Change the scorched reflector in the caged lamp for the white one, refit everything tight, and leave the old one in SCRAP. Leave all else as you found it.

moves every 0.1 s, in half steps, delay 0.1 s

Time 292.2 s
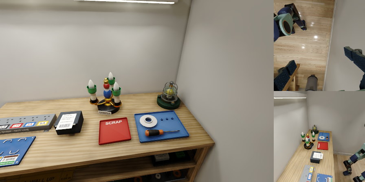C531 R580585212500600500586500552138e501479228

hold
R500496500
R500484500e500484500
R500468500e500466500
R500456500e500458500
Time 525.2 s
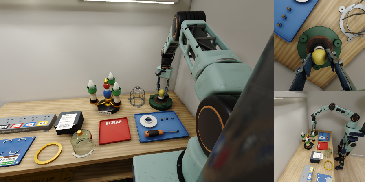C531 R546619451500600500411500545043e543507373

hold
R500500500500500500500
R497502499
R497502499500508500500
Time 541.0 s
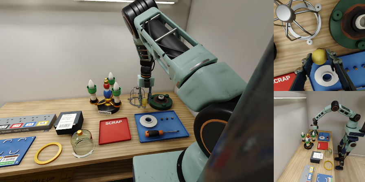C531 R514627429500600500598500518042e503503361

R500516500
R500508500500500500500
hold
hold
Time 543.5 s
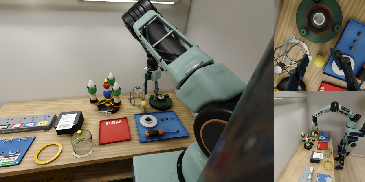C531 R525615436500600500570500428070e503504362

R531500521500578500500e504530514
R531502521500580500500e510526513
R531502519502578499500e510524513
R531502521502578499500e510526513
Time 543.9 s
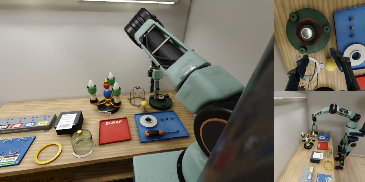C531 R532615441500600500510500401070e505511366

R529504520501578502500e516526515
R531506521501580502500e518528516
R531508519500578500500
R531510519500578500500
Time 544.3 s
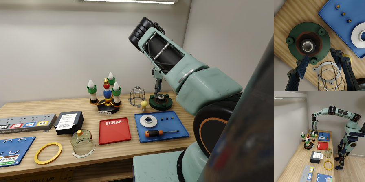C531 R538616445500600500459500409070e508516368

R531512521500578500500
R528516518500568500500
R519520513502554499500
R513520509502536499500
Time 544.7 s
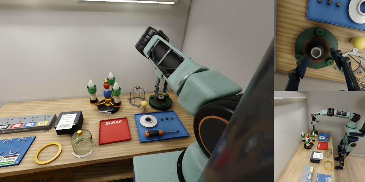C531 R545619449500600499416499445070e514522372

R507522506500518500500
R503518501
R500510500
R500504500
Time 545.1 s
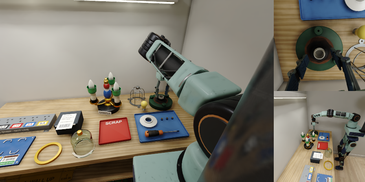C531 R546623451500600500408500461070e516526373

hold
hold
hold
R500510500
R500522500
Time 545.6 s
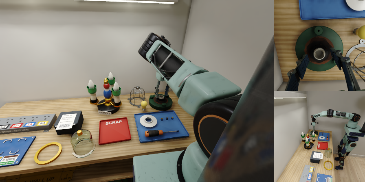C531 R547624451500600500408500460070e516527373

R500526500
R500522500
R500514500
hold
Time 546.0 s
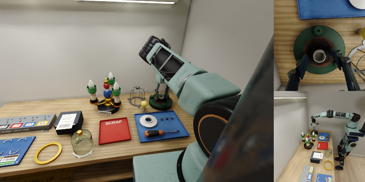C531 R547629451500600500408500460070e517529374

hold
R499498498500500500480
hold
R500500500
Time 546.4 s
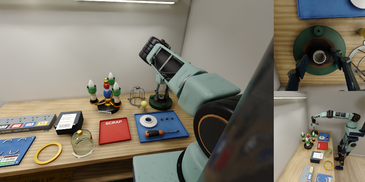C531 R547629451500600500408500460068e517529374

hold
hold
hold
R500502500500500500495
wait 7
R500502500500452500504e500500500
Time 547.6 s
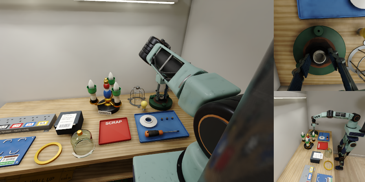C531 R547629451500600500408500460054e517529374

R500500500500404500500
R500500500502386499500
R500500500502386499500e503490501
R498500501500384500500
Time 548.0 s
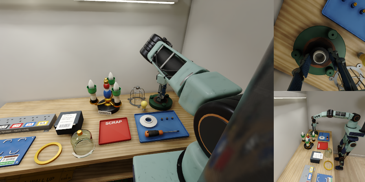C531 R547629451500600500463500407053e518527374

R498500501499384498500
R498500501500386500500
R498500501500384500500e511486500
R498500501500386500500
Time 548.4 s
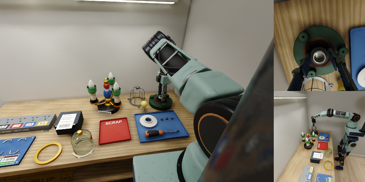C531 R547629451500600500548500412053e520525374

R498500501500384500500
R498500501500384500500e512490501
R498500501500384500500
R498500501500386500500
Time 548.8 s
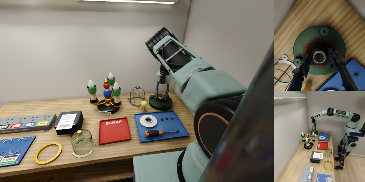C531 R546629451500600500598500480053e523522374

R500500500500384500500
R499500498500384500500e512490501
R500500500500386500500
R500500500499386498500
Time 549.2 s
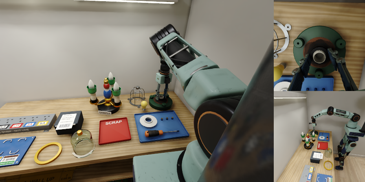C531 R546629451500600500578500563053e527520375

R500500500499386498500
R500500500502384499500
R500500500502386499500
R500500500502386499500e515488500
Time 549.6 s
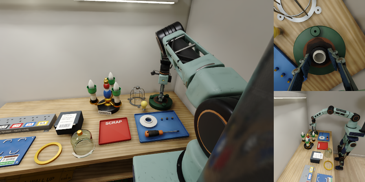C531 R546629451500600500502500600053e531517375

R500500500502384499500
R500500500502384499500
R500500500500392500500
R500500500500434500500
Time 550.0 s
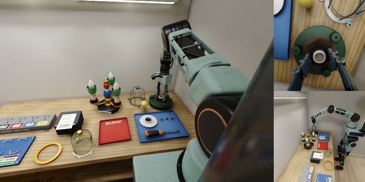C531 R546629451500600500433500574053e535515375

R500500500501476502500
hold
hold
R498500501500502500512
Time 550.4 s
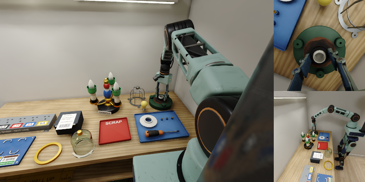C531 R546629451500600500420500559053e537515375

hold
hold
hold
R502500499500508500500
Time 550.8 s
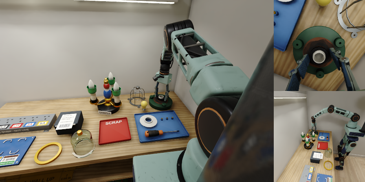C531 R546629451500600500420500560066e536515375

R502500499501548502500e485502500
R500500500501592502500
R498500501500612500500
R500502500500614500500
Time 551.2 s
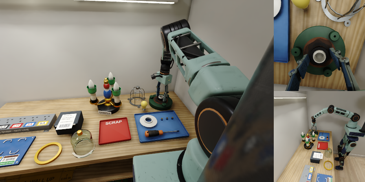C531 R546629451500600500455500589066e534515375

R500500500500614500500
R501500502500616500500
R499500503500616500500e476516500
R500500500498616501500
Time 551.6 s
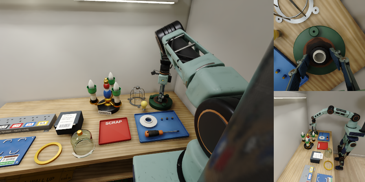C531 R546629451500600501540499592066e530517375

R500500500500614500500
R503500501500616500500
R500502500501614502500e482514499
R500502500501614502500
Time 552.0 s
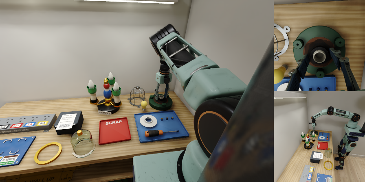C531 R546629451500600500598500517066e524521374

R502500499500614500500
R502498499500614500500
R500500500500616500500e484514499
R500502500500614500500
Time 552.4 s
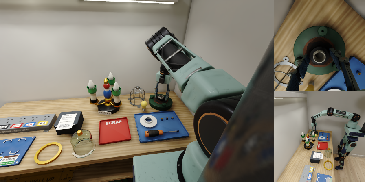C531 R547629451500600500576500436066e521523374

R500502500500614500500
R502500499501614502500e487514500
R501500497501614502500
R499500498500614500500
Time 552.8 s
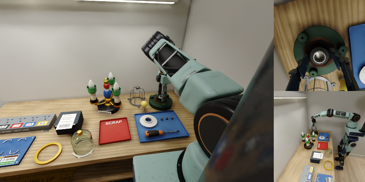C531 R547629451500600500500500400066e518526374

R500500500500614500500
R500500500500614500500e488516499
R499500498500616500500
R498500501500608500483
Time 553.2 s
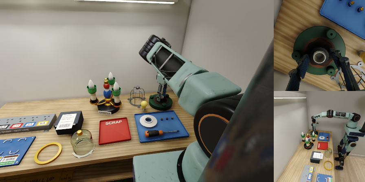C531 R547629451500600500431500428066e517528374

R500500500501566502500
R500502500500524500500
hold
R500500500500490500500
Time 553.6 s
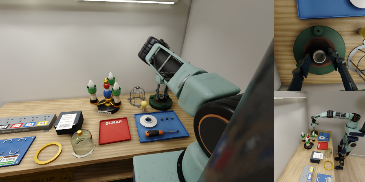C531 R547629451500600500408500461053e516529373

R500500500500450500494
R500500500500408500500e504494500
R500500500500388500500
R500500500500386500500
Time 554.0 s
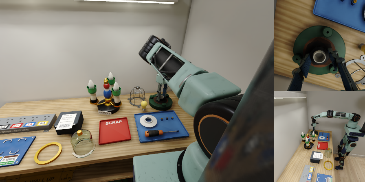C531 R547629451500600500435500424053e516529374

R500500500500384500500
R500500500500384500500e507492501
R500500500500386500500
R500500500500384500500
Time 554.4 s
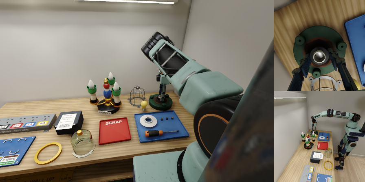C531 R547629451500600500517500401053e519526374

R500500500500384500500
R498500501502386499500
R498500501502386499500e507490501
R498500501500386500500
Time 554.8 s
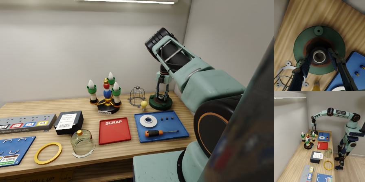C531 R546628451500600500591500459053e522523374

R498500501500384500500
R498500501500384500500
R498500501500384500500
R498500501502384499500e511486500
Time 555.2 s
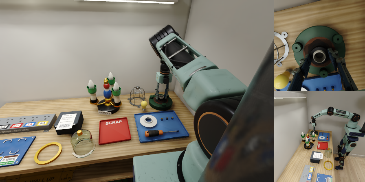C531 R546628451500600500594500534053e525521375

R500500500502384499500
R500500500502386499500
R499500498502384499500
R499500498502386499500e511488500
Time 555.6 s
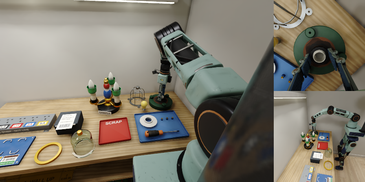C531 R546628451500600500524500597053e530517375

R499500498502384499500
R499500498502384499500
R499500498502386499500
R499500498500392500500
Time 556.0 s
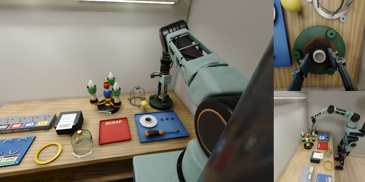C531 R546628451500600500441500581053e534515375

R500500500500434500500
R500500500500478500500
hold
hold
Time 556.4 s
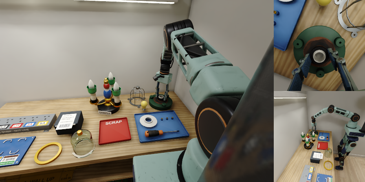C531 R546628451500600500420500560053e536515375

R500500500500500500512
hold
hold
hold
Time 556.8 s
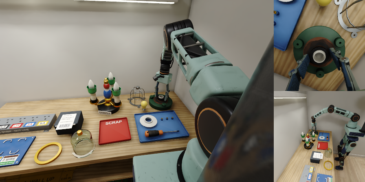C531 R546628451500600500420500560065e536515375

R500500500500508500500
R500500500501548502500
R500500500501592502500e476506500
R500500500500612500500
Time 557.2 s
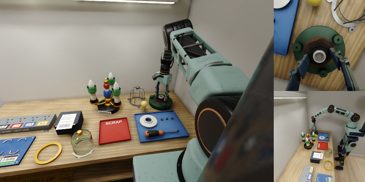C531 R546628451500600500437500578065e536515375

R496500502500614500500
R498500501500614500500
R503500501500616500500
R501500502500614500500
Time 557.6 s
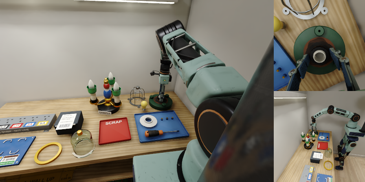C531 R546628451500600500519500598065e530516375

R501500502500616500500e478516499
R500502500500614500500
R500502500501616502500
R502500499501614502500
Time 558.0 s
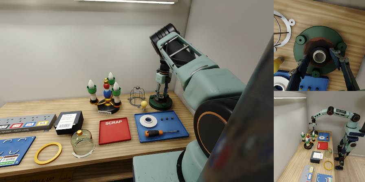C531 R546628451500600501592500539065e525520374

R502500499498614501500e484516499
R500500500498614501500
R500500500500616500500
R502500499500616500500
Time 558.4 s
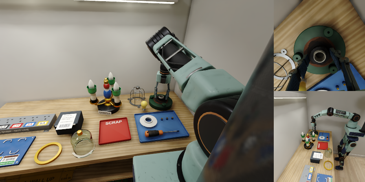C531 R547628451500600500589500454065e522523374

R499502498500614500500e482518499
R500502500500614500500
R500500500500616500500
R502500499501616502500
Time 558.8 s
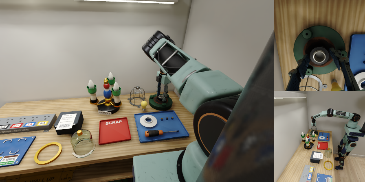C531 R547628451500600500532500405065e519525374

R500500500501614502500e485514496
R500500500500616500500
R497500499500614500500
R500500500500614500500
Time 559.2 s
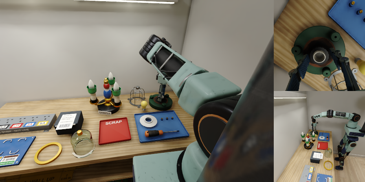C531 R547628451500600500449500414065e517528374

R501500497500608500483
R500500500500566500500
R498500501500522500500
hold
